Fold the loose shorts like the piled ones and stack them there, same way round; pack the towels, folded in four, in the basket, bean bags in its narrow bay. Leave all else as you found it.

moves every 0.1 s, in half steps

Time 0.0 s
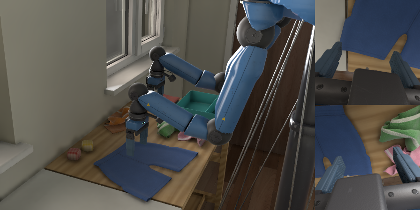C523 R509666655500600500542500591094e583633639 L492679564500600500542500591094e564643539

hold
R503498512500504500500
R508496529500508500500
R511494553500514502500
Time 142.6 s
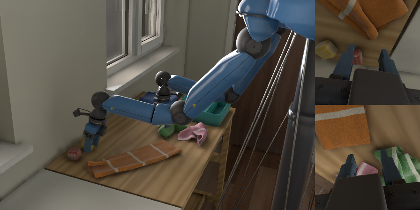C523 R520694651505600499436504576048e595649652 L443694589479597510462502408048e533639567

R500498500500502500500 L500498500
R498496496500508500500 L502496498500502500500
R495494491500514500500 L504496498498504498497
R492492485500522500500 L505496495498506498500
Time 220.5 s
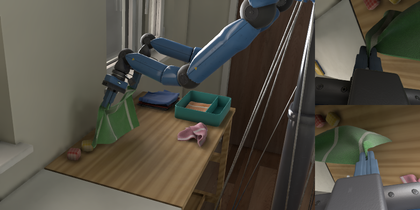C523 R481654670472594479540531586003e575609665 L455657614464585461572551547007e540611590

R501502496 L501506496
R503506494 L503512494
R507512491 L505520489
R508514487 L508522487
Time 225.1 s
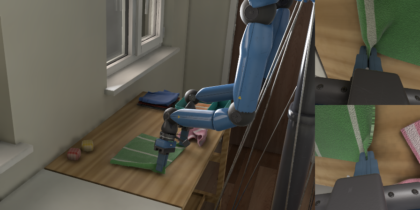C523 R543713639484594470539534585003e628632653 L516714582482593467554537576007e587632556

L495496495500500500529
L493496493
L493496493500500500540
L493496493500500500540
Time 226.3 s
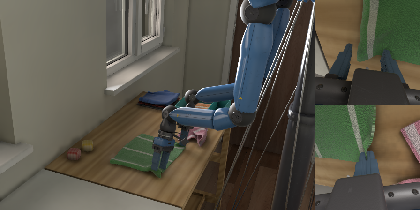C523 R543713639484594470539534585003e628632653 L514711580482593467554537575056e587632556

L508462513
L505460509504502498500
L503462506509504495497
L498462498517504494500
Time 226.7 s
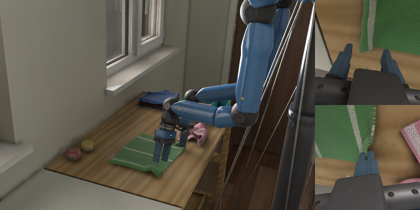C523 R543713639484594470539534585003e628632653 L516702583483594471556533576056e589632554

L495462495521506491500
L492464487523508491500
L488466483523508491497
L490472483517506492500
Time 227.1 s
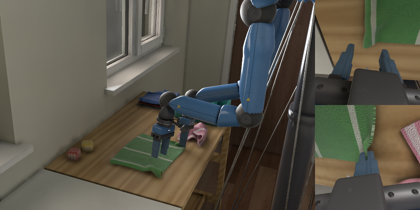C523 R543713639484594470539534585003e628632653 L514694581489599489562516577050e593632553

L490480485511506495500
L493490493506504497500
L498496498
hold
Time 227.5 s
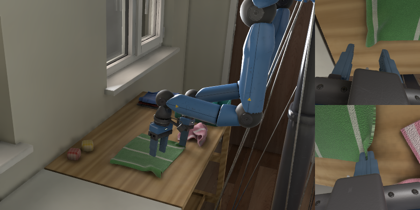C523 R543713639484594470539534585003e628632653 L512691579491599495564510576050e592632553

hold
R500500502500500500513 L502498500500504500500
R500502502500500500527 L502496502502508500500
L503494506502514498500
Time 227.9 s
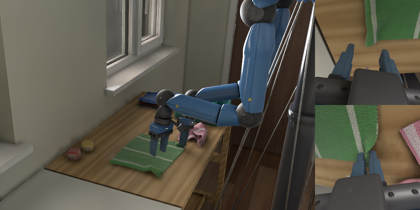C523 R543714639484594470539534585018e628632653 L513690579491600496568509573050e593632553

R500500500500500500525 L503492506500518498500
L501490508500520498500
R500500500 L503492508502520498497
L503492508502522500500
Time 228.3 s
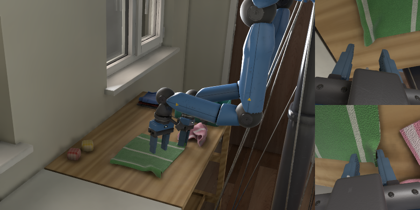C523 R543714639484594470539534585036e628632653 L513688581492600497578508562050e592632553

R500498502 L503492506502522500500
R503484506502496502500 L503492508502520498500
R507468511502492502504 L503492508500520498500
R508456513502488504500 L503492506500520498500
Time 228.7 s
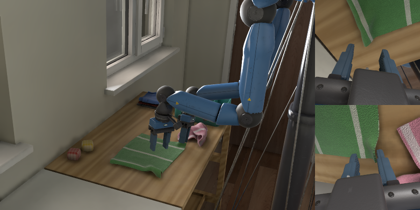C523 R544710641484594470537534587036e629632653 L514687582493600499586507550050e592632553

R506450513504484503505 L503492506502520498500
R505452507508478503500 L503492508502520500500
R502460502512472500500 L503494508502520500500
R500466498516468500500 L503494506502520498500
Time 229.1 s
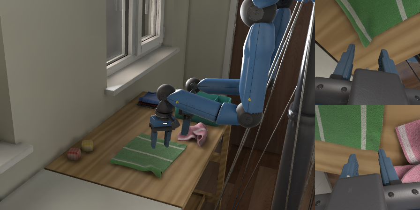C523 R545699643487596475518527595041e631632653 L515685584494600502594505534047e592632553

R498470496516468500500 L502494504502520498500
R498472496516468500500 L503494506500520498500
R496474497516468500504 L503496506500520500500
R496476497514468500500 L503494506500520500500
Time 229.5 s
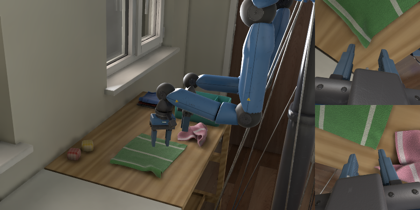C523 R544693642492598484494515599041e629632652 L515684585495600503598504519047e592632554

R498478496514468500505 L503494506498520500500
R499480496516468500500 L503494506498522500500
R498482496516468502500 L503496506500522500500
R496482497512468500500 L503496506500520500500
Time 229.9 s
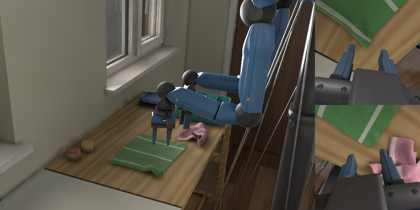C523 R544689641494600494469504595046e627632652 L516683586496600503600504503047e592632554

R498484498510466499500 L502494504498520500500
R500484498506466499500 L501494504498520500500
R500486498504464499500 L501496506500520500500
R500486498504464499500 L503496506500520500500
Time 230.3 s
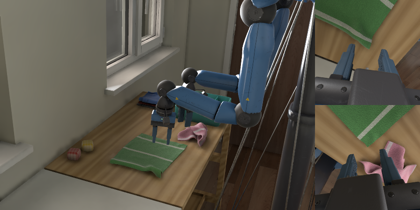C523 R543686641496600498445500583046e625632651 L516682587496600503599505487047e591632554

R502486498504466499500 L505496505498520500500
R502486498504466499500 L502496504498520500500
R500488498504464499500 L502496504500520500500
R500488498504464499500 L502496504500520500500
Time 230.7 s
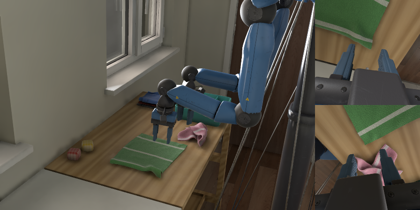C523 R543683640496600500424497565046e624632651 L517681588496600502596505472047e591632554

R500490498504466499500 L502498504498520500500
R502492498504466499500 L503498506498520500500
R502494498504466499500 L503498506500520500500
R502494500502472500500 L501498504500516500500
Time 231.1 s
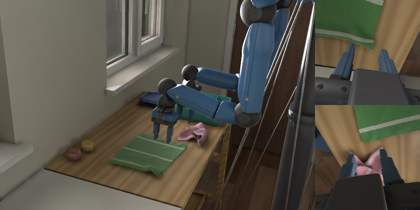C523 R544681640497600501411496546046e624631651 L517681589496600502591504459047e591632554

R500496500502480500500 L500498502500512500500
R500498500502490500500
hold
hold
R500504500 L502504500
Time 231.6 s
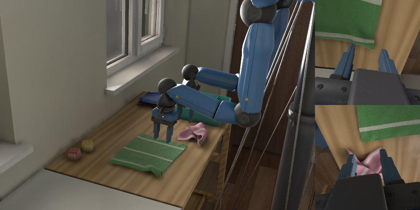C523 R544681640496600502407496538046e624631651 L517681589496600502589504454047e591632554

R500516500e500516500 L502514500e498516500
R502532500e500534500 L500530500e498534500
R500544500e500542500 L498544500e498542500
R500552500e500540500 L498552500e498540500
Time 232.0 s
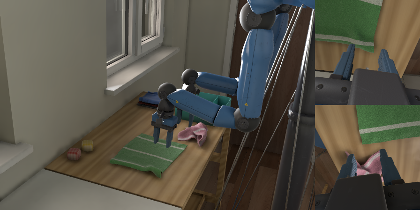C523 R544687640497600502407496538046e624637651 L517687589496600502589504454047e591638554

R500546500e500540500 L500546500e500540500
R500540500e500540500 L502540500e500540500
R500536500e498540500 L502536500e498540500
R502540500e500540500 L502540500e498540500
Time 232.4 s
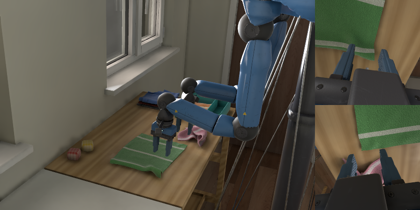C523 R544697640497600502407496538046e624646651 L517697589496600502589504454047e591647554

R500538500e500540500 L500538500e498540500
R500528500e498540500 L500528500e496540502
R500512500e498526500 L500512500e496526502
hold
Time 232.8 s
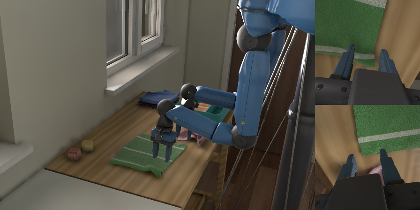C523 R544703640497600502407496538046e624654651 L517703589496600502589504454047e591655554

hold
hold
hold
R500508500 L500508500
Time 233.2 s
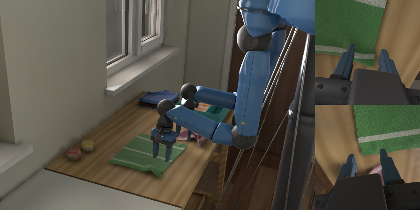C523 R544703640496600502407496538046e624654651 L517703589496600502589504454047e591654554

R500514502500502500500 L502516500
R502522502500506500500 L502522498
R504528501498508500500 L502528498
R504530501498508500500 L504530499
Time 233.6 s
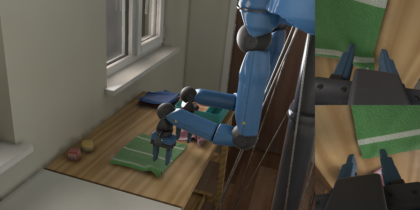C523 R544708640497600502409496541046e625654651 L517708589496600502589504454047e591654553

R502530502500506500500 L504530499
R502524502500506500500 L502524498
R502518502 L502516498
R500510502500502502500 L502508500
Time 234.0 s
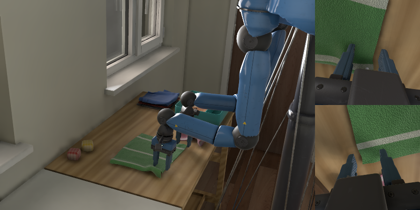C523 R544713640497600501411497545046e625654651 L518713589496600502589504454047e592654553

hold
R502498500500500500500
hold
hold
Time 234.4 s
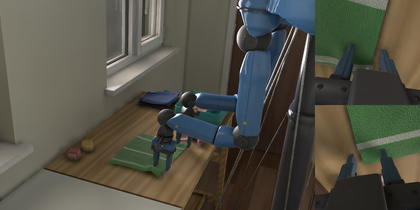C523 R545714641496600502411496545046e626654651 L518714589496600502589504454047e592654553

R500504500 L500504500
R500508500 L500508500
R500508500 L500508500
R500508500 L500508500
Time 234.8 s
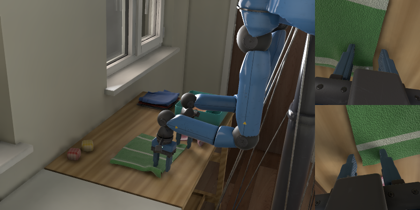C523 R545715641496600502411496545046e626654651 L518715589496600502589504454047e592654553

R500508500 L500508500
R500506500 L500506500
R500504500 L500504500
R500504500
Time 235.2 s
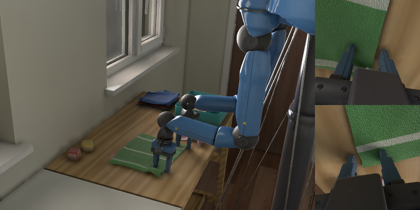C523 R545716641496600502411496545046e626654651 L518716589496600502589504454047e592654553

L502502500
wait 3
L500502500
R500504500
L500504500
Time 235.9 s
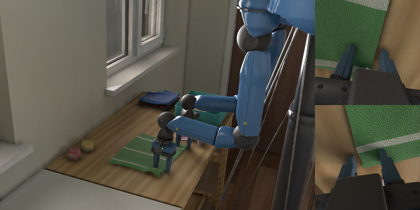C523 R545716641496600502411496545046e626654651 L518717589496600502589505455047e592654553

R500506500
hold
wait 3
R498506500500500498491 L498504500498500498490
R496506501 L496504501
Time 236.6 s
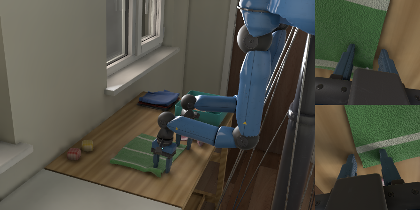C523 R544717641496600502411495545046e625654651 L518717589496600502589504455047e592654553

R494504503500500498482 L494502503500502498481
R493504505 L491502505
R493506505500500498490 L491504505500500500477
R491506505 L492504503
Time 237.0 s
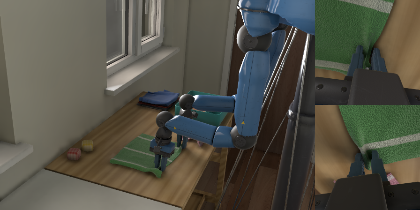C523 R542716641496600502411496545018e624654651 L516716590496600502589505454019e591654554

R493504505498500500491 L492504503500500498491
R491504505 L489504505
R491506505500500498495 L489504505498500498495
R489506505502500498495 L489506505498500500495
